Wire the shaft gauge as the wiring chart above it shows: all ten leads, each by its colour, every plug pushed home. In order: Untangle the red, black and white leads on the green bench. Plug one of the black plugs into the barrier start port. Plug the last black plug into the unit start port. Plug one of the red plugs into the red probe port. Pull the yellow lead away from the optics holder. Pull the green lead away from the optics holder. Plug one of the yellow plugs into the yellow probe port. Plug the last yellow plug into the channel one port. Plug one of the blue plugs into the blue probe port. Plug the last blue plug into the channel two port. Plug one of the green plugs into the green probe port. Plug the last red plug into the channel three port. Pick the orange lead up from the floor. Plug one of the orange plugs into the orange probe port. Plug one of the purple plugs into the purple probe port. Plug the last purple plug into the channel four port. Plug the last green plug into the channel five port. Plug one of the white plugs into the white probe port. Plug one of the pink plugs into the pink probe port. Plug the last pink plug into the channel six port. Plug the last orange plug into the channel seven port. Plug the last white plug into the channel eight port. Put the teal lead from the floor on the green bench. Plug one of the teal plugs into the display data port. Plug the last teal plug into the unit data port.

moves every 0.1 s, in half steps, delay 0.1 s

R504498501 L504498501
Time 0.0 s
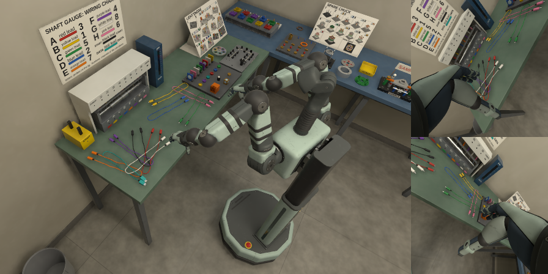C552 R561740502500600501434500575081t513490603i518589604m503589605r489590602e640675501 L495750432500600500565500424080t513510603i518411604m503411605r489410602e564673429

Lm500501500
Li498500500m500516499r500509501
R502500498 L502498498i496500500m500537488r500536496
Li496500500m501546468r502553473
Li497500500m502534463r502543457
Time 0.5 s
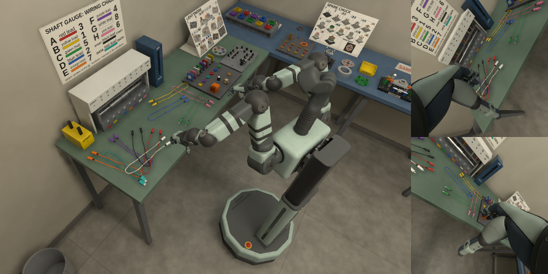C552 R561740502500600501434500575081t513490603i518589604m503589605r489590602e640675501 L495750432500600500565500424072t513510603i515411604m503439599r489435601e564673429

Lr502519463
hold
Lm500501494r500501494
Lr500500496
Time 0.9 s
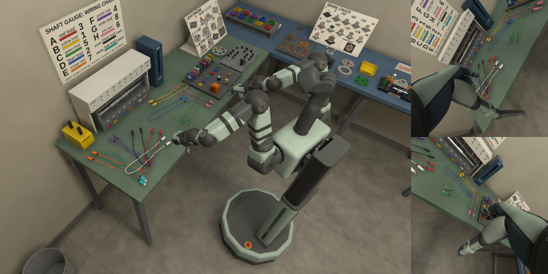C552 R561740502500600501434500575081t513490603i518589604m503589605r489590602e640675501 L495750432500600500565500424060t513511603i513411604m505463565r491467559e564673429

Rm500499500
Ri498500500m500484499r500491501 Lr500499498
Ri496500500m500463488r500464495
Ri496500500m501454468r502447473
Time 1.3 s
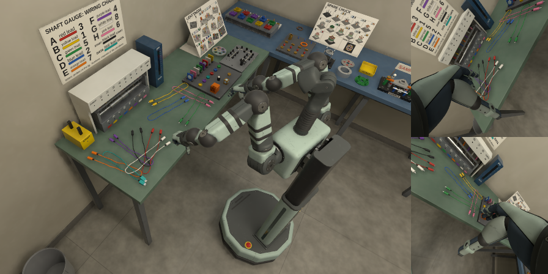C552 R561740502500600501434500575081t513490603i517589604m503579605r489583603e640675501 L495750432500600500565500424060t513511603i513411604m505464563r491466556e564673429

Ri497500500m502466463r502458456
Rr502482464
Rr501497482
Rm500499494r500499494
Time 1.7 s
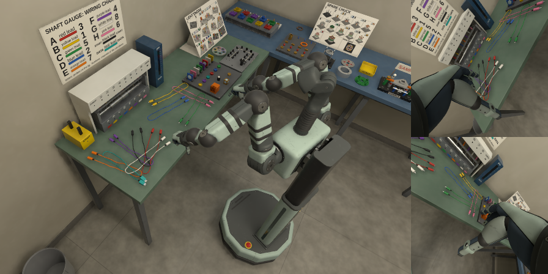C552 R561740502500600501434500575061t513490603i513589604m505537567r491534561e640675501 L495750432500600500565500424060t513511603i513411604m505464563r491466556e564673429

Rm500500496r500500496
R504494501 L504494501
R504482501e500484502 L504482501e498484502
R504466499r500500499e498466502 L504466499e498466502
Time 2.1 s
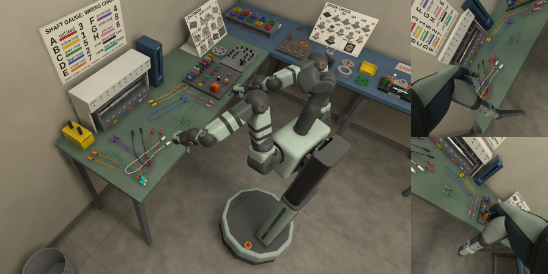C552 R561740502500600501434500575061t513489603i513589604m505537563r491534556e640675501 L495750432500600500565500424060t513511603i513411604m505464563r491466556e564673429

R504452499e498454500 L502452498e498454500
R504444499e500454498 L504444499e502454498
R502446500e500454498 L504444501e502456498
R502450500e500456498 L502450500e500456500
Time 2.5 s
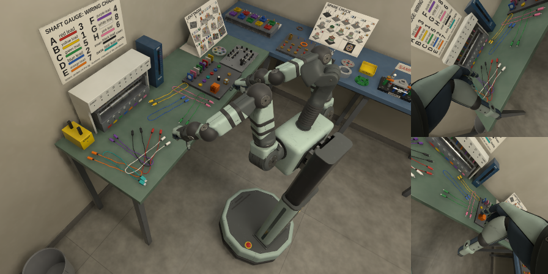C552 R561730502500600501434500575061t513489603i513589604m505537563r491534556e640666501 L495739432500600500565500424060t513511603i513411604m505464563r491466556e565664429

R504454501e498456500 L502454500e498456500
R504456499e498456502 L502456498e498456502
R504458499e498458502 L504456499e498456502
R502458498e498458502 L504458499e498458502
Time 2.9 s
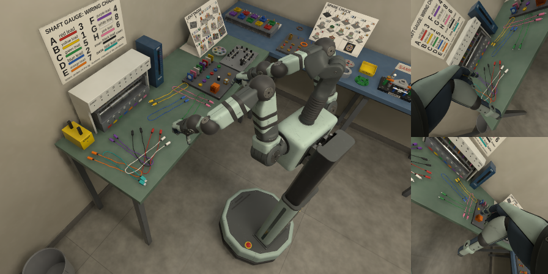C552 R561720502500600501434500575061t513489603i513589604m505537563r491534556e640657500 L495730432500600500565500424060t513511603i513411604m505464563r491466556e565655429

R502468500e495460503 L504466501e493460503
R504482501e495474505 L504482501e491474502
R504496501 Le495492503
hold
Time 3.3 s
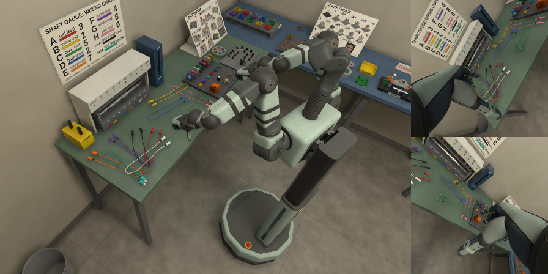C552 R561715502500600501434500575061t513489603i513589604m505537563r491534556e640649501 L495725432500600501565500424060t513511603i513411604m505464563r491466556e564647429

hold
R504496499
Rt500501500i500499500 Lt500499500i500501500
R518504510501496504500t500504501i500496501 L507504503504506501500t500496501i500504501e489504504
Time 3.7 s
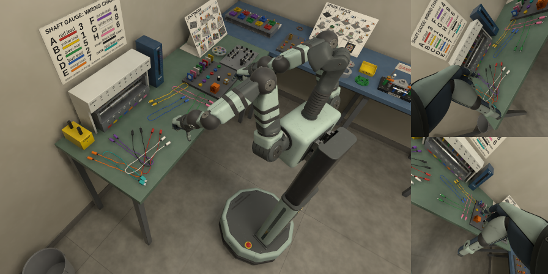C552 R561715502500600501434500575061t513489603i513589604m505537563r491534556e640649501 L495725432500600500565500424060t513511603i513411604m505464563r491466556e564647429

R536516523501490506500t500507501i500493501 L514512513506512501500t500493501i500507501e478508508
R557528542500482510500t500510501i500491501 L522522523510520500500t500490501i500509501e469510500
R574536557500476512500t500511500i500490500 L527528530515528499500t500489500i500510500
R585540564501472515500t500511500i500490500 L530534532516532499500t500489500i500510500
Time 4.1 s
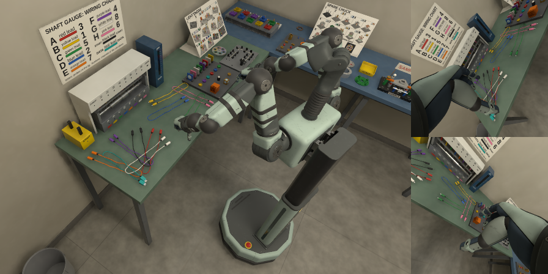C552 R569719508495600501428496569047t513499605i513579605m505537563r491534556e647650509 L498728436501600506557504418046t513501605i513421605m505464563r491466556e561648430

R590542562501472515500t500511500i500490500 L530536532516532499500t500489500i500510500
R590544560499472514500t500511500i500490500 L528536532517532497500t500489500i500510500
R588544562499472516500t500511500i500489500 L528536534517534495500t500489500i500511500e450518466
R585544564499472516500t500510500i500489500 L528536534517534495500t500490500i500511500
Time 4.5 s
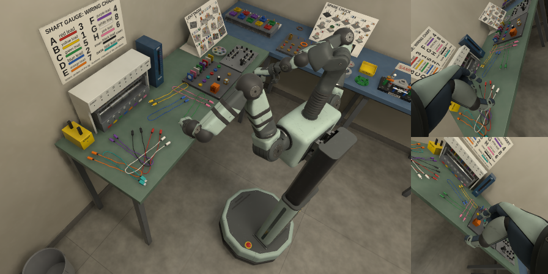C552 R588729524483598499415486550024t513514605i513565605m505537563r491534556e679665534 L504737444506598518534515407024t513486605i513435605m505464563r491466556e550652423

R587546566497472514500t500507500i500496500 L528536534517532495500t500493500i500504500
R587544566497472514500t500502500i500496500 L528536532516532493500t500498500i500504500e446532475
R587544566497472514500i500498500 L528538532516534491500i500502500e448534465
R585544564497470514500t500509498i501489498m500500498r500500499 L526536532516534491500t500491498i501511498m500500498r500500498e448538461
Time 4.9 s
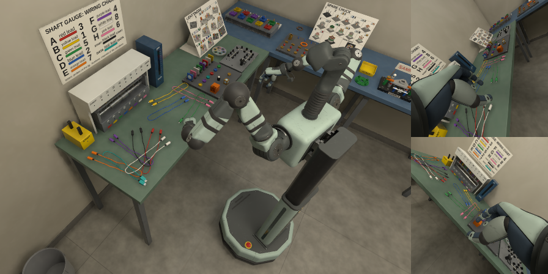C552 R605739538474596492408478533016t513519605i513558605m505537563r491534556e708700539 L510745452516595527512525404015t513481605i513441605m505464563r491466556e539658416

R586546562495470515500t500502500i500499500m500500499r501500500 L524536531514532491500t500498500i500501500m501500500r501500500e450542474
R584544561495472513500i499502500m500500501r500500501 L519532526512526492500i499498500e458538486
R581544563495472513500m500500501r500500501 L514524521509520494500i499496501m500500501r500500501e467532490
R569536554496476511500 L510512512505512497500e482518490
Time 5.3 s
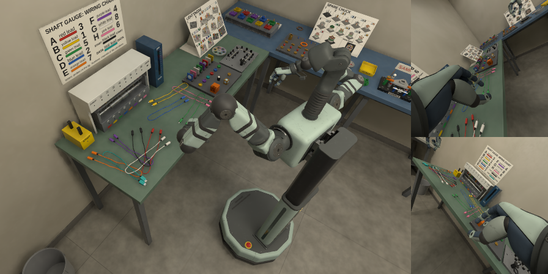C552 R619747549467593483406470517012t513522604i513557605m505537562r492534556e719723532 L514751457526592531496533406011t513478604i513443605m506464562r492466555e532664412

R555528541497482507500 L504504503e493508497
R533516521497490504500
R513504507
R502498498
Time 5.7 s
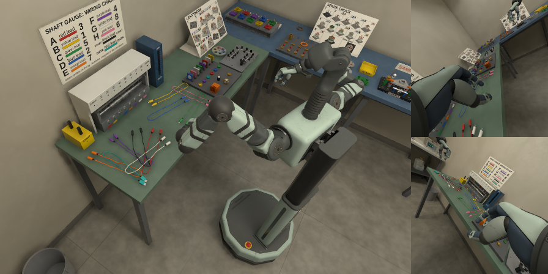C552 R629752557464590476407465507013t513521605i513558605m505537562r492534556e721728528 L515752459528591531493534406013t513479605i513443605m505464562r492466556e530666411

hold
hold
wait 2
L503498496
R501498496
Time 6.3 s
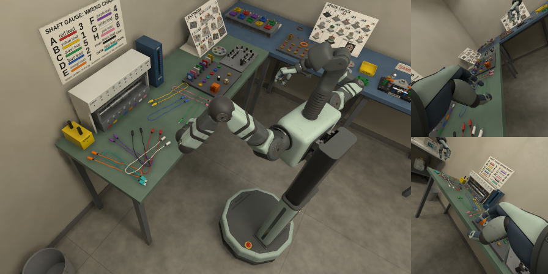C552 R629752557464590476407465507013t513521605i513558605m505537562r492534556e721728528 L514752459528591531493534406013t513479605i513443605m505464562r492466556e530666411

L503498496
hold
hold
B501501501
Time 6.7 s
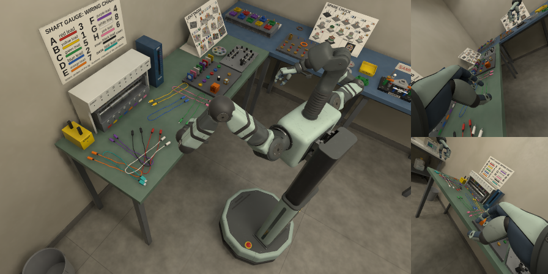C552 R629752556464590476407465507013t513521605i513558605m505537562r492534556e721728528 L515752458528591531493534406013t513479605i513443605m505464562r492466556e530666411

B504506503
B510514507
B516523512
B521531518
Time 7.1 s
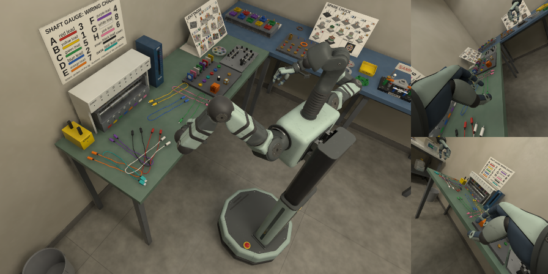C552 R621752556464590476407465506013t513521605i513558605m505537562r492534556e713728529 L509751456527591531495534406013t513479605i513443605m505464562r492466556e524666409

B526538522
B530544525
B534550527
B536554530
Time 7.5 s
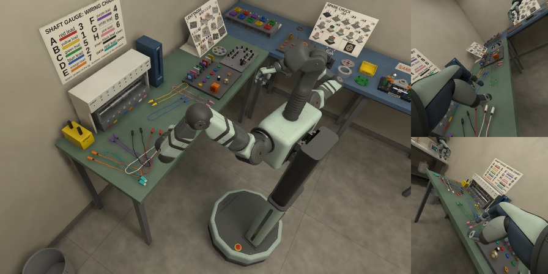C552 R595752552466590474406465500013t513521605i513558605m505537562r492534556e693728531 L489752446525591533500534406013t513479605i513443605m505464562r492466556e510667401

B538557532
B539559533
B540560533
B540559532
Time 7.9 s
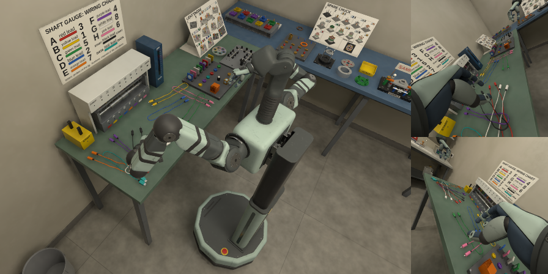C552 R551752543469590470407465490013t513521605i513558605m505537562r492534556e647728531 L457752425522591535510534407013t513479605i513443605m505464562r492466556e480666382

B538556531
B536553529
B532548527
B529543524
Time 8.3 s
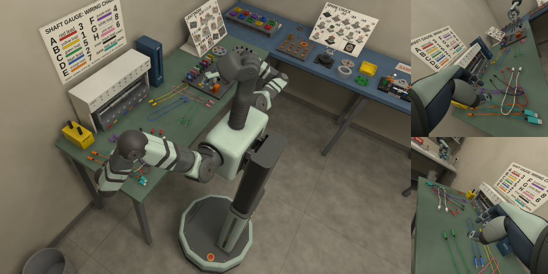C552 R519752532472591468408465483013t513521605i513558605m505537562r492534556e620728529 L433752408519591537517534408013t513479605i513443605m505464562r492466556e463666369

B525536520
L506498501500500500500 B520528516
B514520511
B508512507
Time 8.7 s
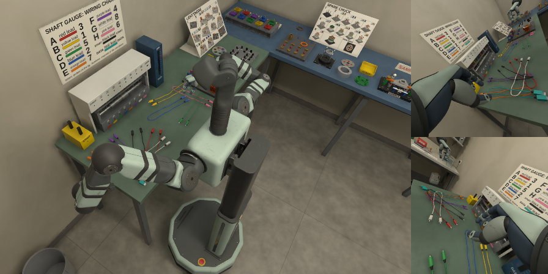C552 R495752523474591467409466478013t513521605i513558605m505537562r492534556e592728525 L417752394517591538523534409013t513479605i513443605m505464562r492466556e447666354

hold
hold
hold
hold
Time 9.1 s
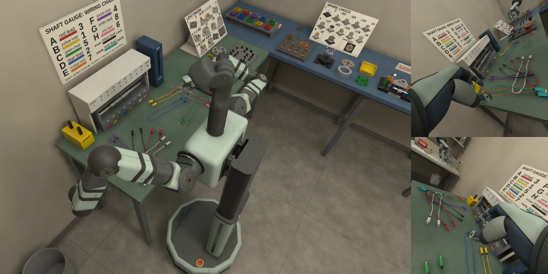C552 R494752522474590466409465478013t513521605i513558605m505537562r492534556e591728525 L417752393516591538523534409013t513479605i513443605m505464562r492466556e446666353

hold
hold
hold
hold
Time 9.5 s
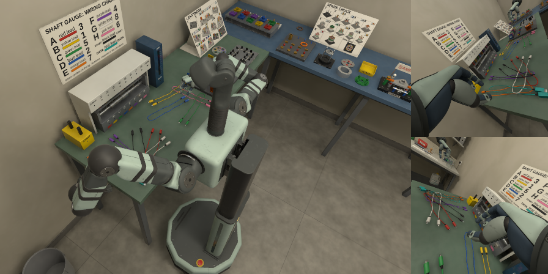C552 R494752522474590466409465478013t513521605i513558605m505537562r492534556e590728525 L416752393517591538523534409013t513479605i513443605m505464562r492466556e446666353

hold
hold
hold
Rt500497500i500503501
Rt499489502i499512502
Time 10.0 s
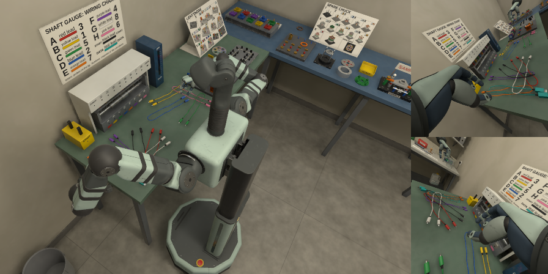C552 R494752522474590466409465478014t513521605i513558605m505537562r492534556e590728525 L417752393517591538523534409013t513479605i513443605m505464562r492466556e446666353

Rt500478501i500523501
Rt500473499i500525498
Rt501479497i501518497
hold
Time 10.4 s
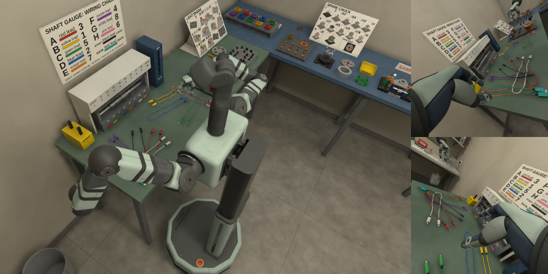C552 R494752522474590466409465478054t513494605i512585605m505537562r492534556e590728525 L417752393517591538523534409013t513479605i513443605m505464562r492466556e446666353

hold
hold
R485514491499504496500t500504501 L506510511498508500500t500498500i500502500
R469534482500510492500t500508500i500496501 L511522527494516499500i500503500
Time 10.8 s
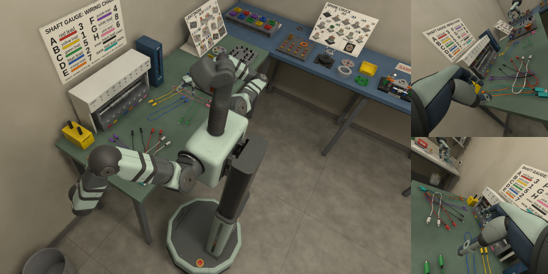C552 R494752522474590466409465478060t513490603i513589604m505537562r492534556e590728525 L417752393517591538523534409013t513479605i513443605m505464562r492466556e446666353

R448556474498516487500t500510497i500493501 L514536545491524496500t500490498i501509498m500500499r500500499
R432568470497518483500t500511491i500491497 L516544556489532496500t500498500i500502500m500499500r500500499
R425574467498520481500t500510488i500490492 L518550563488536498500t500496499i500504499
R423578465498522481500t500510490i500491489 L520552565488536500500t501488496i502512496m500500498r500500498
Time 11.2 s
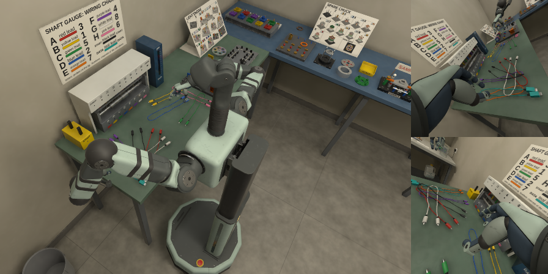C552 R480766516481593468403477490039t513505597i513576602m505537562r492534556e581715531 L420761405527593526502526403005t513473604i513448605m505463562r492466555e439672365

R426578463495524483500t500510494i500491490 L522552563486536499500t500501500i500499500m500501500r500500501
R426578463493524482500t500510497i500491494 L524550564486536499500m500500501r500500501
R424578463493522484500i501490497 L524550564487536502500
R424578461493522484500 L524550566487536502500i499497501
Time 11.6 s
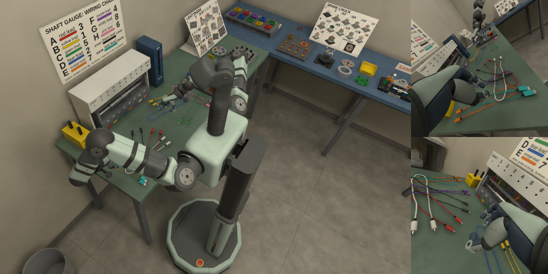C552 R465783509489594466401491506021t513517590i513564592m505537562r492534556e553703536 L425773418532595509477516404004t513473604i513448605m505463562r492466555e434679381

R432576462492520486500i501495500e376526496 L522550565487536504500
R444572465494516489500i500496500 L524550564487536504500t500501501
R465560471497510495500 L524550564489536504500
R484542478t501502500 L525550562489536506500
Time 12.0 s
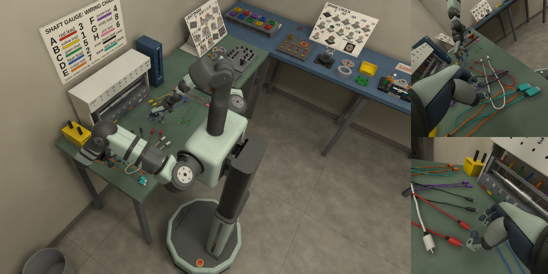C552 R453798502493593463402500518016t513518590i514558591m505537562r492534556e532708534 L428784432530595491452507412007t513475605i513447605m505463563r492466555e433689396

R496522489500502500500t500501500i500498500r500500499 L525552552491530506500
R501506494t501506499i501493498m500500498r500500498 L525552538493524505500
Rt500501500i500500501m500500501r500500499 L519548518495514503500
Ri499502501m500500501 L511538504498508502500
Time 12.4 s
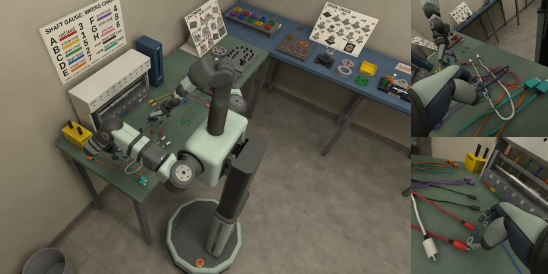C552 R452801501493593463402500519011t514522590i515554591m505536561r492534555e530710533 L433794440524595481437500422007t513475605i513447605m505463563r492466555e435698407

Ri499504501m500500501r500500501 L507522497
hold
hold
hold
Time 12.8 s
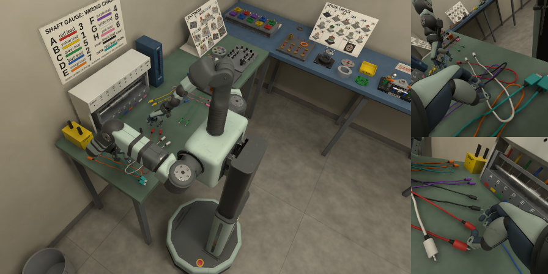C552 R452801501493593463402500518014t514521590i514558592m505536563r492534555e530710533 L433797440524595480436500423007t513475605i513447605m505463563r492466555e435701408

hold
R494508491498498502500 L511500498502504502500
R485518483494498501500 L522502500503508505500
R482524478492496500500 L534502503505512505500
R486526479494496501500 L536504503505512505500
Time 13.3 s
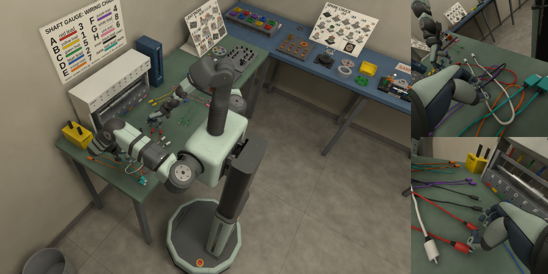C552 R450803499493592460402500517014t514521590i514558592m505536563r492534555e526713532 L436798440521596481433500425007t513475605i513447605m505463563r492466555e437699411

R493526484 L531508500504510503500
R498524491500500502500 L523514496502506502500
R501520494 L513516494
R501516496 L507514495
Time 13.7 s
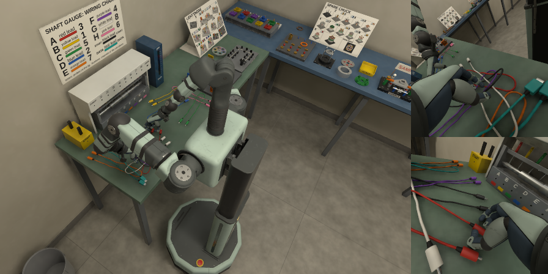C552 R448809496493591458401500516014t514521590i514558592m505536563r492534555e523717531 L441800441518597481429500430007t513475605i513447605m505463563r492466555e440699414

R501508496 L503508496
hold
L500500498
hold
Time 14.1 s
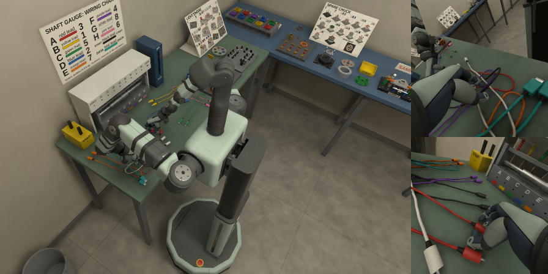C552 R448810496493591459401499516014t514521590i514558592m505536561r492534555e523718531 L442802441518597481429500430007t513475605i513447605m505463563r492466555e440700414

Rm500500502
hold
hold
hold
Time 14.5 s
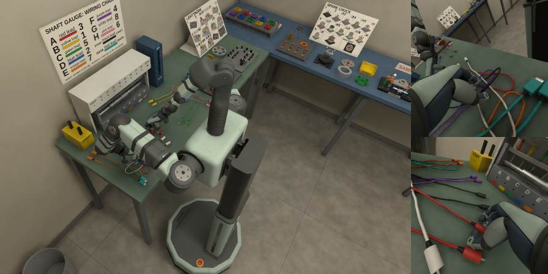C552 R448810496493591459401499516014t514521590i514558592m505536561r492534555e523718531 L442802441518597481429500430007t513475605i513447605m505463563r492466555e439700414

Rm500501502
Rm500501503
Rt500502501i500497500m500500502 Lt500496500i500502500
R504500499t501505500i501495500m500500501 Lt500494500i501505500
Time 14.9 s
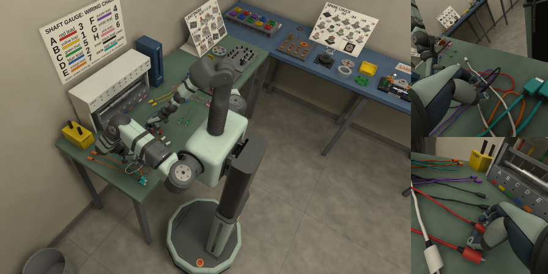C552 R448810496493591459401499516014t514521590i514558592m505537562r492534555e523718531 L442802441518597481429500430007t513475605i513447605m505463563r492466555e439700414

Ri501495500 Lt500494500
R503500496i501495500 Lt500494500i501505500
Ri500495500 Lt500494500i500505500
R502500498t499497500i500495500 Lt500494500i500505500
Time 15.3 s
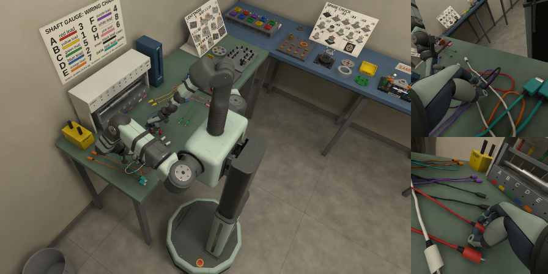C552 R448810496493591459401500516007t515525590i515553592m505537562r492534555e523718531 L442802441518597481429500430000t513468605i514452605m505463563r492466555e439700414

Rt500496500i501495500 Lt500493499i501506499
Rt500497500i501495500 Lt500492499i501507499
R502496498t500501500i500498499 Lt500493499
R502488498t501508498i501495497m500500499r500500498 Lt500488496i502512496m500500499
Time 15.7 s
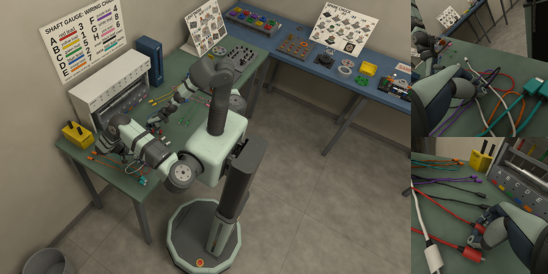C552 R448810496493591459401500516007t514522590i516546592m505537562r492534555e523717531 L442802441518597481429500430000t513466606i514454606m505463563r492466555e439700414

R500476498t501510497i501494495m500500497 Lt501479492i503519492m500500497r500500498
R500462498t501505498i501496497r500500497 Lt502472488i505525488
R501458496t500505498i501494497m500500497 Lm500500497r500500497
R501472496t500505498m500500497r500500498 Lm500500497
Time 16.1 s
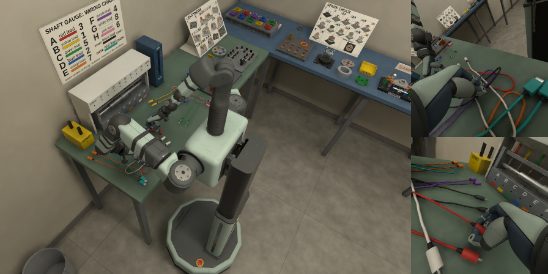C552 R448806496493591458401500516004t515525590i516547591m505537560r492534553e524714532 L442802441518597481429500430000t513463605i515458605m505463560r492466554e439700414

Rr500500498 Lr500500498
Rt500505498i501493496m500500497r500500498 Lm500500497r500500498
Rr500500498 Lr500500498
Rt500506497m500500498r500500498 Lm500500498r500500498
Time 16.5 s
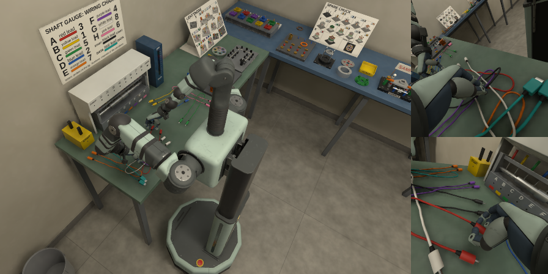C552 R448802496493591458401500516003t515526590i515547592m506537556r492534550e525712532 L442802441518597481429500430000t511464605i514457605m505463557r492466551e439700414

Ri502492496m500500498r500501498 Lm500500498r500500498
R507496505t500509496i502490494 Lm500500498r500499498
R515492515500502500500i502489493m500501498r500501499 Lm500500498
R527486530502506498500t500512495i501488493r500501499 Lr500499499
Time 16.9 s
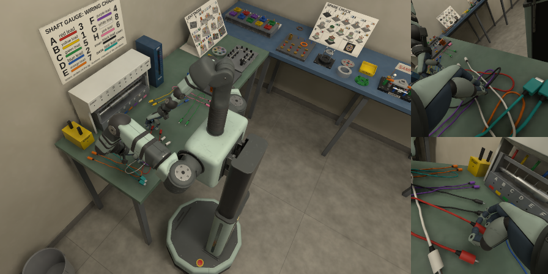C552 R449802497493591458401500516003t515526591i517547592m506537554r492535548e527712533 L442802441518597481429500430000t511464605i514457605m505463554r492465548e439700414

R535482539504508499500i501487492e548490514 Lr500499499
R542478547504508501500t501512494r500501499 Lm500500499
R545480550502508498500 Lr500499499
R543478549502508498500
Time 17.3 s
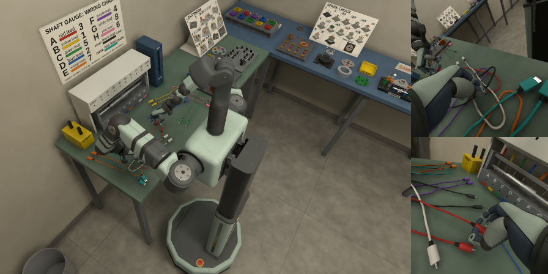C552 R455799504491591461402500521004t515526591i516546592m506538553r492536547e535710535 L442802441518597481429500430000t511464605i514457605m505463554r492464547e439700414

R541478549504508499500
R541478549504508499500
R543478549504508499500
R545478550502508498500
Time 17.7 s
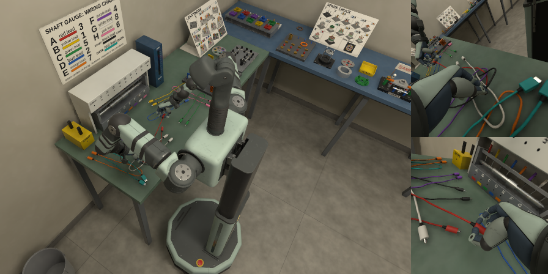C552 R464795515490592463404500527004t515526591i516546592m506538553r492536547e548707536 L442802441518597481429500430000t511464605i514457605m505462553r492464547e439700414

R545478550502508498500
R543478549504508499500
R541478549504508499500
R535480541502508498500e544512492
